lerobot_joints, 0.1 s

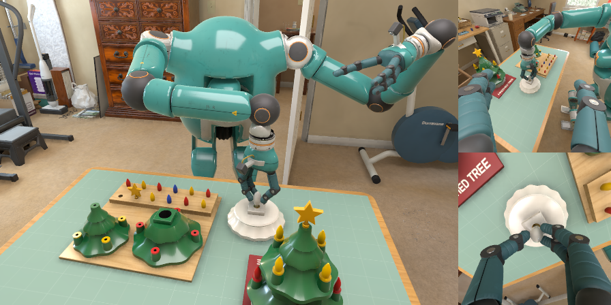R joints 107 27 -74 79 84 -87 -152, 513 49 87, -1 1 -100, -69 -73 0, 15, tips 0 -16 146, 12 17 147, -12 16 147. L joints 43 63 34 107 -56 95 -127, 428 290 365, 19 -89 -41, -98 -19 -4, 126, tips 0 75 145, 12 -74 147, -12 -74 147. Torso joints 386. Base. Camera 1129 -82 553, -87 8 -48, 8 100 1
{"right_j1.pos": 106.8, "right_j2.pos": 27.3, "right_j3.pos": -73.6, "right_j4.pos": 79.2, "right_j5.pos": 83.7, "right_j6.pos": -87.4, "right_j7.pos": -152.1, "right_grip.pos": 12, "right_thumb_x.pos": 0.0, "right_thumb_y.pos": -15.5, "right_thumb_z.pos": 145.6, "right_index_x.pos": 11.5, "right_index_y.pos": 17.2, "right_index_z.pos": 147.4, "right_middle_x.pos": -11.5, "right_middle_y.pos": 15.9, "right_middle_z.pos": 146.7, "left_j1.pos": 42.9, "left_j2.pos": 62.6, "left_j3.pos": 33.7, "left_j4.pos": 106.9, "left_j5.pos": -56.4, "left_j6.pos": 95.4, "left_j7.pos": -126.7, "left_grip.pos": 100, "left_thumb_x.pos": 0.0, "left_thumb_y.pos": 75.2, "left_thumb_z.pos": 145.4, "left_index_x.pos": 11.5, "left_index_y.pos": -74.1, "left_index_z.pos": 146.5, "left_middle_x.pos": -11.5, "left_middle_y.pos": -74.1, "left_middle_z.pos": 146.5, "t1.pos": 385.8, "forward.pos": 0.0, "left.pos": 0.0, "turn_left.pos": 0.0}

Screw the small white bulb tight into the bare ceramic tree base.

{"right_j1.pos": 106.7, "right_j2.pos": 27.3, "right_j3.pos": -73.4, "right_j4.pos": 79.1, "right_j5.pos": 83.5, "right_j6.pos": -87.5, "right_j7.pos": -150.2, "right_grip.pos": 0, "right_thumb_x.pos": 0.0, "right_thumb_y.pos": -13.5, "right_thumb_z.pos": 144.6, "right_index_x.pos": 11.5, "right_index_y.pos": 13.2, "right_index_z.pos": 145.4, "right_middle_x.pos": -11.5, "right_middle_y.pos": 13.8, "right_middle_z.pos": 145.7, "left_j1.pos": 42.9, "left_j2.pos": 62.6, "left_j3.pos": 33.7, "left_j4.pos": 107.0, "left_j5.pos": -56.4, "left_j6.pos": 95.3, "left_j7.pos": -126.6, "left_grip.pos": 100, "left_thumb_x.pos": 0.0, "left_thumb_y.pos": 75.2, "left_thumb_z.pos": 145.4, "left_index_x.pos": 11.5, "left_index_y.pos": -74.1, "left_index_z.pos": 146.5, "left_middle_x.pos": -11.5, "left_middle_y.pos": -74.1, "left_middle_z.pos": 146.5, "t1.pos": 385.7, "forward.pos": 0.0, "left.pos": 0.0, "turn_left.pos": 0.0}
